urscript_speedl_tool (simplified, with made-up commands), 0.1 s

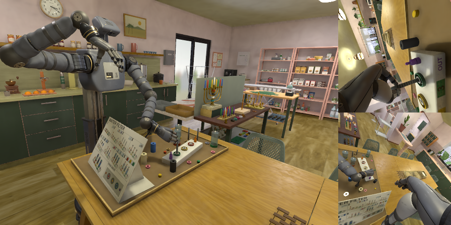R -273 36 840, 0 100 0, 100 0 -4, 96, tips 15 -12 123, 21 106 124, 4 106 125, -13 107 122, -28 104 102. L 62 467 1015, 77 50 39, -46 3 89, 1, tips 16 -34 124, 16 -56 126, 6 -45 63, -10 -43 56, -22 -42 51. Base. Camera 1361, 1 27 96, 100 -3 0

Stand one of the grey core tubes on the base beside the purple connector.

right: speedl(in_tool([0.000, 0.000, 0.000, 0.00, 0.00, 0.00]), a=5)
right: rq_move(0)
right: set_thumb([0.000, 0.000, 0.000])
right: set_index([0.000, 0.000, 0.000])
right: set_middle([0.000, 0.000, 0.000])
right: set_ring([0.000, 0.000, 0.000])
right: set_little([0.000, 0.000, 0.000])
left: speedl(in_tool([0.000, 0.000, 0.000, 0.00, 0.00, 0.00]), a=5)
left: rq_move(244)
left: set_thumb([0.000, 0.025, 0.001])
left: set_index([-0.002, -0.016, 0.000])
left: set_middle([0.000, 0.000, 0.000])
left: set_ring([0.000, 0.000, 0.000])
left: set_little([0.000, 0.000, 0.000])
set_base([0.000, 0.000, 0.00])
